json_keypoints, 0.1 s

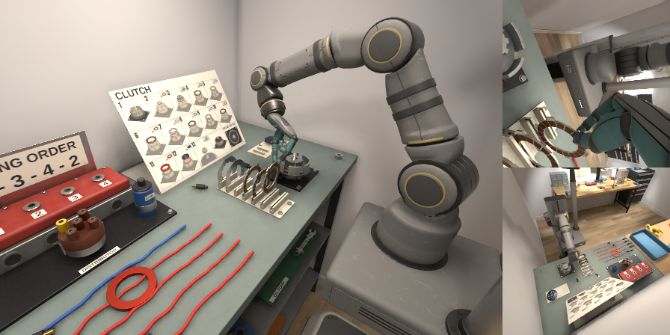R 392 7 128, 1 50 -87, -100 1 0, 0, tips 13 33 104, 14 43 105, 6 37 55. Base. Camera 121 536 452, 48 -72 -51, -82 -57 3
{"arm": {"points": [391.2, -52.8, 232.3, 402.4, 6.5, 128.1, 382.4, 6.8, 128.0], "thumb": [12.8, 32.6, 104.4], "index": [14.0, 43.5, 105.0], "middle": [5.7, 37.1, 54.8]}, "base": [0.0, 0.0, 0.000]}

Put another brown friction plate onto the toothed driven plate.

{"arm": {"points": [380.9, -56.8, 276.2, 403.2, 3.1, 174.2, 383.4, 3.2, 171.9], "thumb": [13.3, 39.4, 102.3], "index": [15.1, 37.8, 103.1], "middle": [5.7, 37.6, 54.0]}}
